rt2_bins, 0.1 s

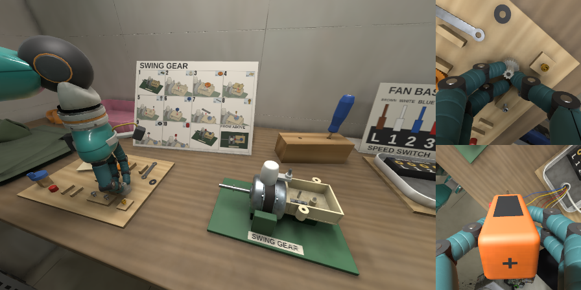R 334 -333 327, -1 0 -100, 67 -74 0, 36, tips 0 -26 145, 12 27 146, -12 26 147. L 408 253 36, 0 1 -100, -91 -42 0, 2, tips 0 11 145, 12 -11 147, -12 -6 146. Base. Head 5 32. Camera 197 8 286, 84 8 -53, 9 -100 0

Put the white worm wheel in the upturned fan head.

0 128 128 128 128 128 128 213 128 128 128 128 128 128 128 128 128 128 128 133 128 128 128 255 128 128 128 128 128 128 128 128 128 128 128 128 128 128
